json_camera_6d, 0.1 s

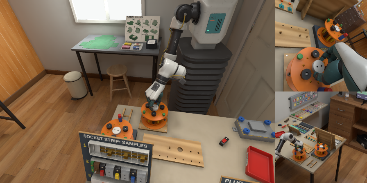R 94 81 768, 4 76 65, -73 47 -50, 21, tips 15 22 124, 15 71 125, 6 45 63, -10 43 56, -22 42 51. Base. Camera 685, -4 -76 -65
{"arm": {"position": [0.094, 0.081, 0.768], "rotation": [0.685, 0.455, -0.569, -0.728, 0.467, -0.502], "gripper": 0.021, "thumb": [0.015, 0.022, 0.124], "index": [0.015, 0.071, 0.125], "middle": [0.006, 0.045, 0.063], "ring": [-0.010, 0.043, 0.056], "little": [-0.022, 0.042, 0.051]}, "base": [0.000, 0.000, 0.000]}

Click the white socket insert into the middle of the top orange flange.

{"arm": {"position": [0.094, 0.084, 0.770], "rotation": [0.691, 0.451, -0.565, -0.722, 0.471, -0.507], "gripper": 0.006, "thumb": [0.016, 0.034, 0.122], "index": [0.017, 0.058, 0.123], "middle": [0.006, 0.045, 0.063], "ring": [-0.010, 0.043, 0.056], "little": [-0.021, 0.042, 0.051]}, "base": [0.000, 0.000, 0.000]}
